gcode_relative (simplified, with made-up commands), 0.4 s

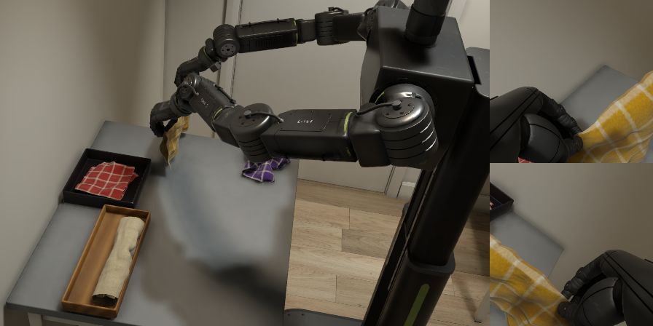R 570 -375 141, 0 8 -100, 100 -6 0, 0, tips 14 36 102, 18 47 105, 3 48 104, -11 44 102, -23 45 92. L 583 -186 141, -3 -16 -99, -99 14 1, 0, tips 14 -40 102, 17 -50 105, 4 -47 104, -10 -43 102, -23 -45 92. Base. Camera 286 1093 1111, 5 -78 -63, -98 -15 11

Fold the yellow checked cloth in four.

T1 G91 G1 X-5.1 Y-0.2 Z-19.8 A-0.5 B-3.8 C0.1 S0.0
T2 G91 G1 X-4.9 Y0.1 Z-20.3 A-1.0 B-4.3 C0.0 S0.0
